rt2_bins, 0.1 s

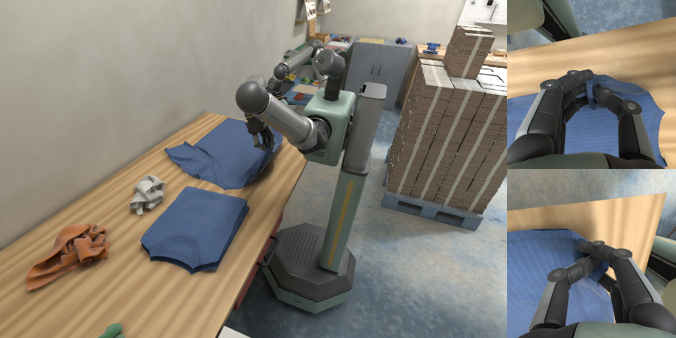R 318 -240 924, -31 -1 -95, -95 3 31, 0, tips 0 4 138, 23 -9 140, 0 18 149, -23 -9 140. L 266 200 1003, -45 -2 -89, 22 97 -13, 2, tips 0 7 142, 23 -7 145, 0 -12 146, -23 -6 145. Base. Camera -97 1263 1635, 31 -77 -55, -92 -39 3

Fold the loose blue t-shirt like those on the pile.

0 128 128 128 128 128 128 255 128 128 128 128 128 128 128 128 128 128 128 128 128 128 128 128 128 128 254 128 128 128 128 128 128 128 128 128 128 129 128 128 128 128
